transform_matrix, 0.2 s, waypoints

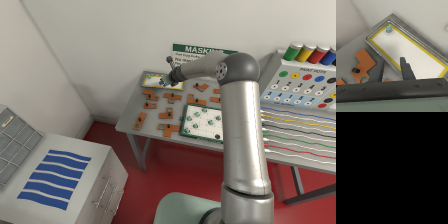R 705 347 69, 42 56 -72, 80 -60 0, 35. Camera 5 167 704, 60 13 -79, 22 -98 0
matrix: 0.433 0.800 0.415 0.705 0.573 -0.600 0.559 0.347 0.696 -0.004 -0.718 0.069; gripper: 0.035

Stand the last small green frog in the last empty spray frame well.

matrix: 0.418 0.805 0.421 0.735 0.568 -0.593 0.571 0.389 0.709 0.000 -0.705 0.067
